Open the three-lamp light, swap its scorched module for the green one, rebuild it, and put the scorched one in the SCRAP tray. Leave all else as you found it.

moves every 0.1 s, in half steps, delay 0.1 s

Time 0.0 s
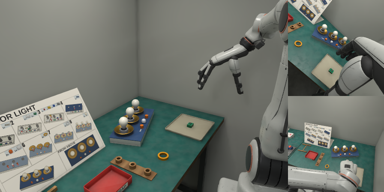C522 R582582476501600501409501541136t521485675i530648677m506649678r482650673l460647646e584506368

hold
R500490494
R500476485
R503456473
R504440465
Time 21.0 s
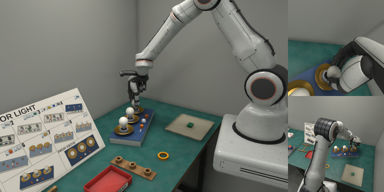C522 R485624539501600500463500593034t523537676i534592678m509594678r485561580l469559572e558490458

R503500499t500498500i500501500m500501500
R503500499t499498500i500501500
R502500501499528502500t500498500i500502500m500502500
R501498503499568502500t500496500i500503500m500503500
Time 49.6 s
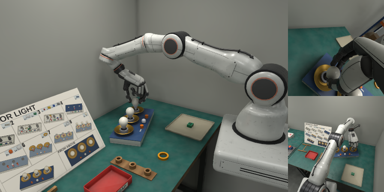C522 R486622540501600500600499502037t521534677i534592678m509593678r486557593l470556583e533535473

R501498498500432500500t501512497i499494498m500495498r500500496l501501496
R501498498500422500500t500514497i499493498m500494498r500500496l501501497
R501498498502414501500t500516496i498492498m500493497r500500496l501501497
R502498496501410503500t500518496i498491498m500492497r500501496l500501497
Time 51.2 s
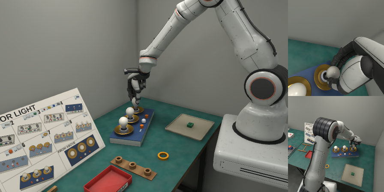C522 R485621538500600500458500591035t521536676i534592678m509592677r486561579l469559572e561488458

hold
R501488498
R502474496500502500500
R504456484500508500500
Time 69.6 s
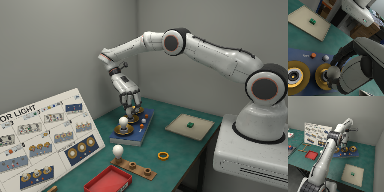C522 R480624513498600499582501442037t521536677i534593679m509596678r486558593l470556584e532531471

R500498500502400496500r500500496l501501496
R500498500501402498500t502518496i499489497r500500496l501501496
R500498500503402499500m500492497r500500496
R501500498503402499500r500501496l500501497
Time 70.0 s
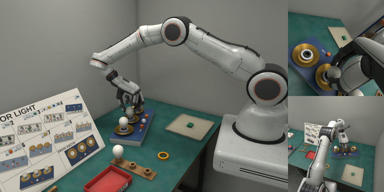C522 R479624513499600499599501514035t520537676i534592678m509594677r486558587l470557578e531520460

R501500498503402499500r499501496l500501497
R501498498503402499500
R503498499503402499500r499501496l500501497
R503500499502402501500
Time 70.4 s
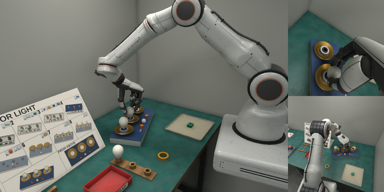C522 R478624512500600499563501578035t521537677i534591678m509594677r486558583l470558575e538503450

R503500499502402501500
R503500499502402501500t502519495m500493498r500502498l500501499
R502500501502402501500
R504500502501402503500
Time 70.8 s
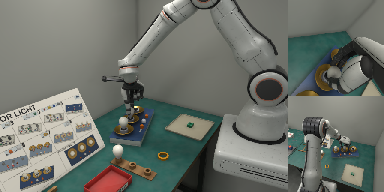C522 R478624512501600499492501600035t521536677i534591678m509593677r486560580l469560573e551489445

R504500500501412503500t501514497i499494499m500496499
R504500500501450503500t500504500i500499500m500499500
R504500502499486502500t499500500i500501500m500501500r500499500
R504500502499498502500t499499500i500501500m500501500
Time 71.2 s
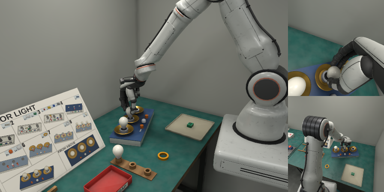C522 R478624511501600500445500583036t521535677i534592678m509594678r486561579l469560572e560484447

R504500502501510503500t500498500i500502500m500502500
R503500503502546501500t500498500i500502500m500503500
R500500504500582500500t500494500i500509500m500506500r500499502l500499502
R499498502500598500500t500494500i499509500m500506500r500499506l501497507
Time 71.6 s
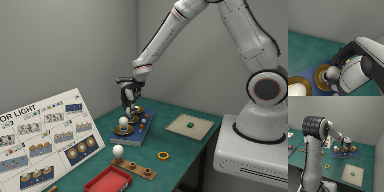C522 R478624512500600500465500594042t521532677i534594678m509597678r486559580l469560572e559485447

R503498499501600498500t500496500m500505500r500499504l501498505
R503500499499598497500t500501500r500499508l501498507
R503500499499598497500r500499506l501499506
R503500499499600497500r500499506l501499505
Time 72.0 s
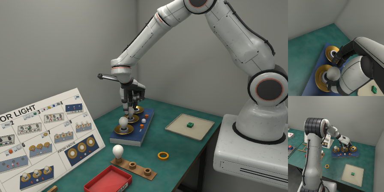C522 R479624513499600500538500592053t521529677i533603678m509603678r486558588l469556580e547493446

R503500499499600497500
R503500499498596499500r500500503l500499501
R503500499498598499500
R503500497498600499500l500500501
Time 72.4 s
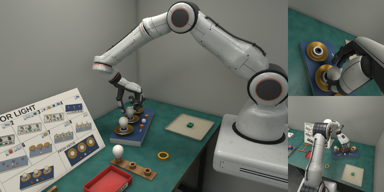C522 R479623513500600501591500542052t521530677i533603678m509603678r486557593l470555584e535508452

R503502499497598501500
R503502499497598501500
R503500499497598501500
R503500497497598501500
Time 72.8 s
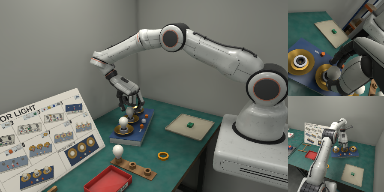C522 R479624513501600501595500468052t521530677i533603678m509603678r486557594l469556585e530526464

R503498497497598503500t500504500i500496500m500497500
R503498497497598503500t500506500i500494500m500495500
R503496499498588504500
R503494499498556504500t500505500i500494500m500495500
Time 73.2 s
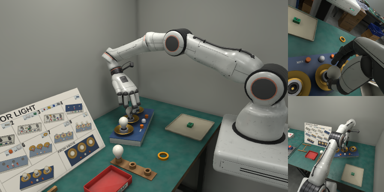C522 R480624512502600501549500413044t521534677i533598678m509599678r486557594l469556585e534532474

Rt500505500i500494500m500496500
Rt500500499i500494500m500495500
R501498498499500502500t500499500i500494500m500501500
Rt500506499i500498499m500499499
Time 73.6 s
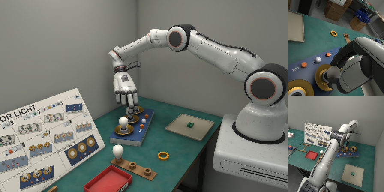C522 R480624512500600500534500406037t521535677i534592679m509595678r486557594l469556585e538528476

Rt501514497i499496498m500496498r500500497l501500497
R500498500500494500500r500500496l501501496
R500498500500462500500t501513497i499494498m500494498r500500496
R501498498499428502500t501513497i499493498r500500496l501501496
R500500500502408501500t501515497i499492498m500493498r500500496
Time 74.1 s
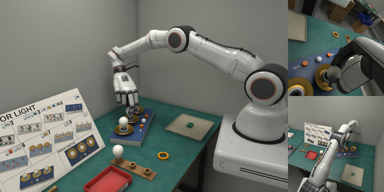C522 R480624512500600500545500411034t522538676i533592678m509596677r486557590l470556581e536530476

R500500500503402499500t500517496i499491498m500492498r500501496l501501497
R500500500503402499500t500518496r500501496l500501497
R500500500503400499500r500501496l500501497
R500500500503400497500r499501496l500501497
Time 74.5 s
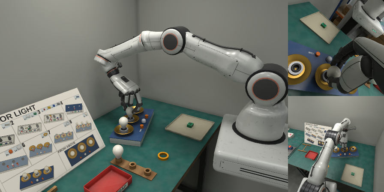C522 R480624513499600499592501462034t522539676i534592678m509595677r486558585l470558577e531528467

R500500500503400497500r499501496l500501497
R500500500503402499500
R501500498503402499500r500502498l500501498
R501500498503402499500
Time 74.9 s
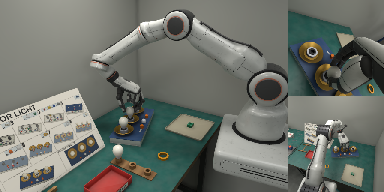C522 R479624513500600499593501536033t521538677i534591678m509595677r486559580l469559573e533512455

R502500501502402501500
R502500501502402501500
R503500499502404501500
R503500499502404501500
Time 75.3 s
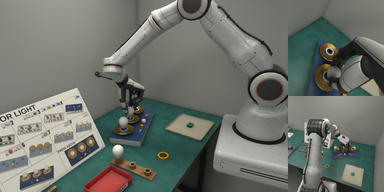C522 R478623512500600500534500594033t521538677i534590678m509594677r486560580l469560572e547492446

R504500502502406501500
R504500502501404503500
R504500502499404502500t501517496i499494498m499494498r499501500
R504502502499438502500t500507498i500497499m500498499r500501500
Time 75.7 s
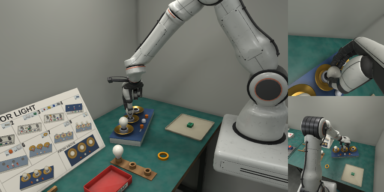C522 R478623511501600500470500595033t521537677i534590678m509594677r486560580l469560572e557486446

Rt500499500i500501500m501500500r500499500
R503500503501498503500m500501500r500499500
R503500503499504502500t499498500i500501500m500502500
R502500505499536502500t499498500i500502500m500502500
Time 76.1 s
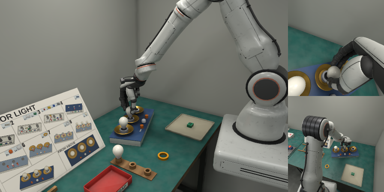C522 R478623511501600500444500583037t522536677i534592678m509595677r486560580l469560572e561484447

R502500505500574500500t499496500i500505500m500504500r500500501l500500501
R501498503500594500500t500493500i499511500m500507500r500499502l500499502
R499498502501600498500m500505500r500498509l501497507
R502498501501600498500t500498500i500505500r500498507l502495507
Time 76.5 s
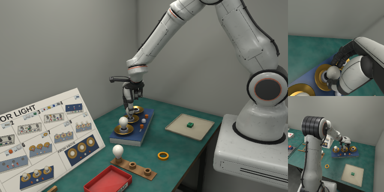C522 R478623512499600499486501599047t521531677i534598678m509600677r486559581l469559573e555487446

R503500499501600498500t500501500l501498507
R502500501501600498500r500500503
R502500501499598497500r500500503l500501504
R503498499499600497500r500500503
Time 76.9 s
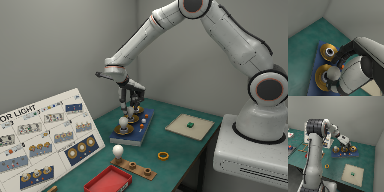C522 R479623513499600501558500582053t521529677i534603678m509603677r486557588l469556581e541498448

R504500500498602499500r500500503
R503500499498600499500r500500503l501499501
R504500500497598501500
R503500499497600501500
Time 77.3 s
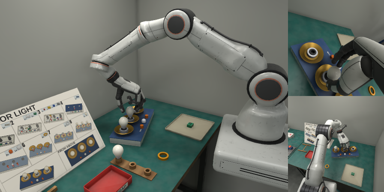C522 R479623513500600501598500520052t521529677i534603678m509603677r486557593l470556584e531516457

R503500499497598501500
R503500497497598501500
R505498498497600501500t500503500i500499500m500499500
R503496497497598501500t500506500i500495500m500496500
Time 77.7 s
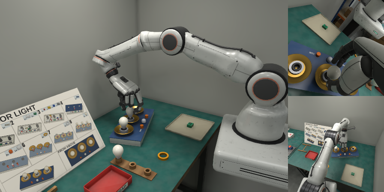C522 R480624512501600501586500448052t521529677i534603678m509603677r486557594l470555585e531531469

R503496497499594502500
R503496499498566504500t500505500i500495500m500496500
R503494499498530504500t500505500i500495500m500496500
R501496498t500500499m500496500
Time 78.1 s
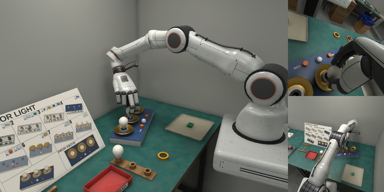C522 R480624512501600501537500407042t521535677i534598678m509599677r486557594l470555585e537529476

Ri500495500m500496500
Ri500495500m500501500
Ri500495500
Rt501505499i499499499m500498499
R502498501499472502500t501510499i499497499m499494499r500500496l500501497
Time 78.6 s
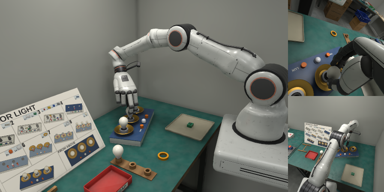C522 R480624512500600500534500406039t521534676i534592678m509597678r486557594l470555585e538528476

R501498503499436502500t501508499m500495499l501500496
R498500499500414500500t500508499i499496499m500495499r500500496l501501496
R498500499503406499500t500509498i499495498m500494498r500500496l501501496
R500500500503402497500t499511498i499494498m500493498r500500496
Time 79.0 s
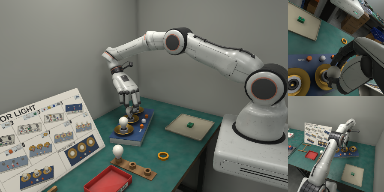C522 R480623512499600499569500427035t522537676i534592678m509596678r486557590l470556581e533531473

R500500500503400497500t499512497i499493498m500492497r500501496l500501497
R500500500503402499500t499514496i499492498m500491497r499501496l500501497
R500500500503402499500t500515496r499501496l500501497
R500500500503402497500r499501496l500501497
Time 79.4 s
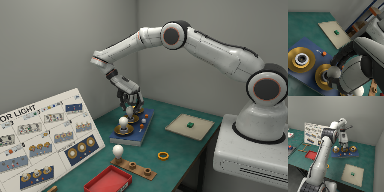C522 R479623513499600499600501493034t522538676i533592677m509595677r486558585l470557577e531522462

R500500500503402499500l500501497
R501500498503402499500
R501500498503404499500r500502498l500501498
R501500498502402501500
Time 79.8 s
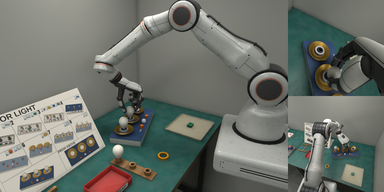C522 R479623513500600499577501563034t521537676i533591677m509595677r486559581l469559573e537505451

R503500499502404501500
R503500499502404501500
R503500499502402501500
R504500500501404503500
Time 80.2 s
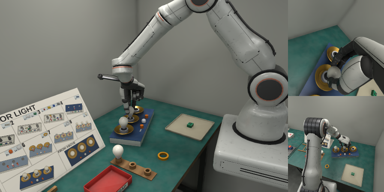C522 R478623512501600500504500600034t521537676i533590677m509594677r486560579l469560572e553488445

R504500502501404503500
R504500500499426502500t500508499i500497500m500496499
R504500502499466502500t499500500i500501500m500501500
Rt499499500
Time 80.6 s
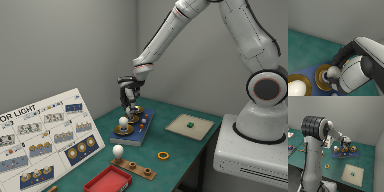C522 R478623511501600500447501585035t522537676i534591677m509594677r486560579l469560572e561484447

Rt499498500i500501500m500501500
R503500503499524502500t500498500i500502500m500502500
R502500505500564500500t500497500i500503500m500503500
R501498503502590501500t500494500i500510500m500506500r500500504l501498505
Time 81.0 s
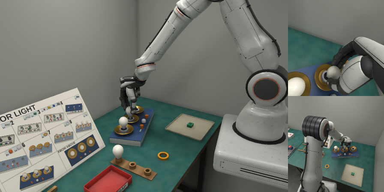C522 R478623511500600499450501587039t521534676i534593678m509596677r486560579l469560572e561484447

R500498500503598499500t500494500m500505500r500498505
R502498501501600498500t500497500r500498510l501497508
R502500501499600497500t500501500m500502500r500498507l500499505
R502500501499598497500r500500505l500500504
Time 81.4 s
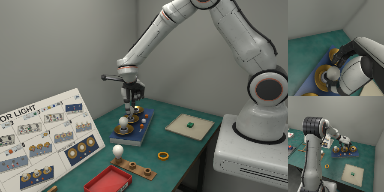C522 R478623512499600500519500598053t521528676i534603678m509602677r486558586l469557578e549491445

R503500499499600497500r500500503l501500502
R503500499498598499500r500500503l501500502
R503500499498600499500l501500502
R503500499498598499500r500499502l500500502
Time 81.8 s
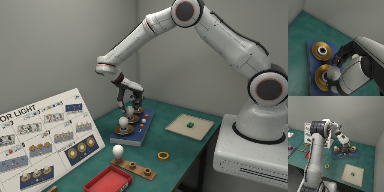C522 R479623513499600501581500559052t521530676i534603678m509603677r486558592l470556582e536505451

R504500500498598499500l500499502
R504500500498600499500
R503500499497600501500
R503500499497598501500
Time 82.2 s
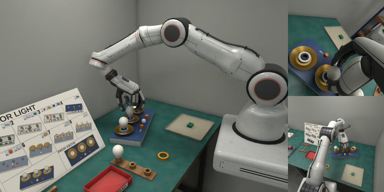C522 R479623513501600501599499488052t521530676i534603678m509603677r486557594l469555585e530523462

R503498499497598501500
R503498497499596502500t500504500i500496500m500496500
R503498497498594504500
R503496499498578504500i500496500m500496500
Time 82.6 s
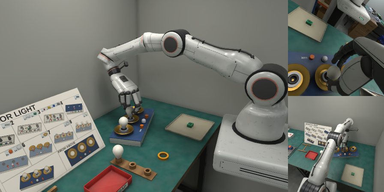C522 R480623512502600501566500425050t521531676i534602678m509603677r486557594l469555585e533532473

R503494499497542503500t500503500i500496500m500496500
Ri500496500m500496500
Rt500503500i500496500m500496500
Rt500498500i500496500m500496500
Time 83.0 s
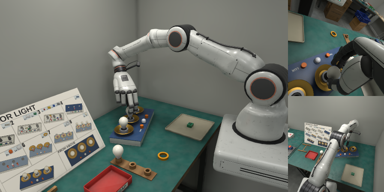C522 R480623512501600500534500406041t521534676i534596678m509597677r486557594l469555585e538528476

Ri500496500m500496500
Ri500496500m500501500
R502498501502486501500t500502500i499500500m500499500
R501498503502452501500t501509499i499497499m500496499r500501498l501500498
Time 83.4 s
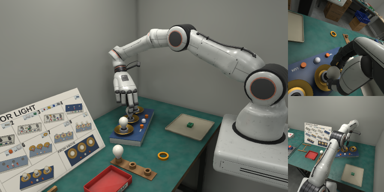C522 R480623512500600500536500407040t521532676i534592678m509595678r486557594l469555585e538528476

R499500502500422500500t501516497i499494498m500492498r500500496l501501496
R499502502500408500500t501517496i499492498m500491497r500500496
R500500500503404499500i499492498r500500496l501501496
R500500500503402497500t500516497i499490498m500489497r500500496l501501497
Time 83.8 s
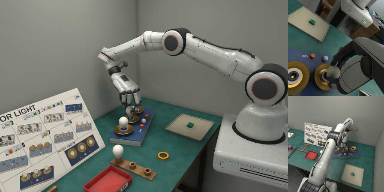C522 R480623512499600499582500442034t522538676i534593678m509594678r486557590l470556581e532531471

R499500502503400497500m500490497r500500496l501501497
R499500502503400499500r500501496l500501497
R500502500503400499500t501516496i498492498r500501496l500501497
R500502500503402499500
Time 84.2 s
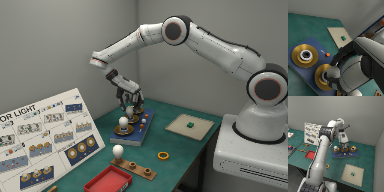C522 R479623513499600499599501514034t521537676i534591678m509594678r486558585l470558577e531519460

R500502500503402499500r499501496l500501497
R500502500503402499500
R500502500502402501500
R500502500502402501500r500502499l500501499
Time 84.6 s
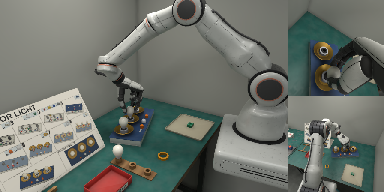C522 R479623512500600499562500578034t521537676i533591678m509593678r486558581l469559573e539502449

R500502500502404501500
R501502498502402501500
R503502499502400501500t502518496m500492497r499502499
R503502499501404503500
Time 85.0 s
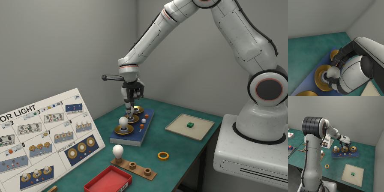C522 R478622512501600500493500600034t522536676i533590678m509592678r486560580l469560573e552489445

R503502499499412502500t501513497i499495498m500494498r500501499
R503502499499448502500t500504500i500499500m500498500r500499500
Rt499499500i500501500m500501500
R502502501501498503500t499498500i500501500m500502500
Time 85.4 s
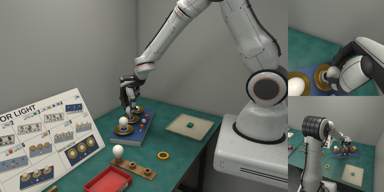C522 R478622511501600500445501583035t522536677i534591678m508593678r486560580l469560572e561484447

R502502501499510502500t499498500i500502500m500502500
R501500503500546500500t500498500i500502500m500502500
R501498503500582500500t500494500i500508500m500508500r500499502l500499502
R500498500500596500500t500494500i500510500r500499505l501497504
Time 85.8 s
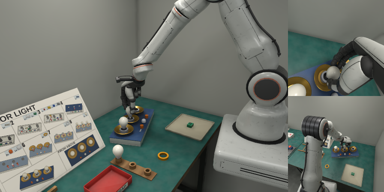C522 R478623512500600499465500594042t521532677i534594678m508596678r486560580l469560573e560484446

R502500501501598498500r500499505l501497508
R502500501501600498500t500501500i500503500r500498509l500499505
R503500499501598498500l500500504
R503500499499598497500r500499507l501500502
